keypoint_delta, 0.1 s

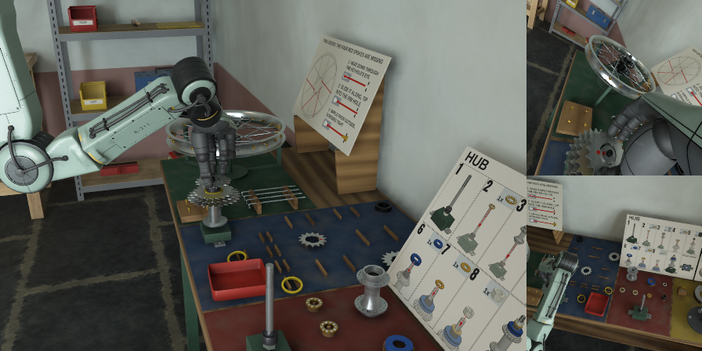R -114 433 1061, 3 100 0, 19 0 98, 52, tips 20 25 149, 31 94 150, 8 98 150, -13 51 67. Base. Camera 586, 0 38 92, 100 1 0

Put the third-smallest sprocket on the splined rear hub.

R500505500503500515497500486t501511498i499496500m500493499r500499501 B500500500
